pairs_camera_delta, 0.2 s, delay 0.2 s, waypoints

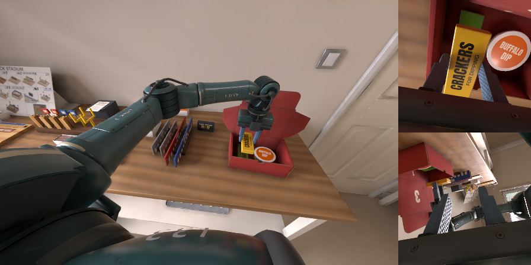R 466 127 271, -81 20 55, -35 60 -72, 40. L 195 27 533, -1 76 65, 98 15 -16, 44. Base. Head 27 40. Camera 476, 0 -77 -64

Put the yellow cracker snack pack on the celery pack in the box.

R: position x=+0 y=+0 z=+0 | L: position x=+3 y=+5 z=+21 rotation rx=+0.0 ry=-0.4 rz=-0.5 grip=-1 | base forward=+0 left=-1 turn_left=+0.0 | head pan=-0.4 tilt=+0.1
